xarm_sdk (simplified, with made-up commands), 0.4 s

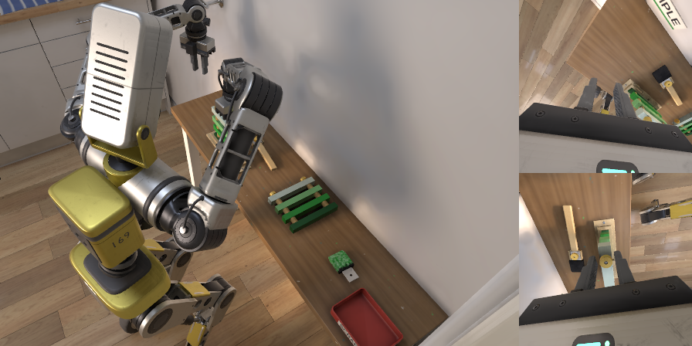R 421 39 166, 0 0 -100, -98 17 0, 30. L 526 317 201, -1 0 -100, 20 -98 0, 30. Base. Camera -201 -595 973, 50 43 -76, 67 -74 2
right.set_servo_cartesian([420.6, 38.8, 166.2, 180.0, -0.2, -100.1])
right.set_gripper_position(236)
left.set_servo_cartesian([526.2, 316.8, 200.8, -179.9, 0.3, 11.3])
left.set_gripper_position(234)
base.move(0.0, 0.0, 0.0)

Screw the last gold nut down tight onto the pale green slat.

right.set_servo_cartesian([409.9, -37.7, 187.1, 180.0, -0.2, -100.0])
left.set_servo_cartesian([526.0, 316.5, 201.0, -179.9, 0.3, 11.3])
base.move(-0.1, 0.0, 0.0)
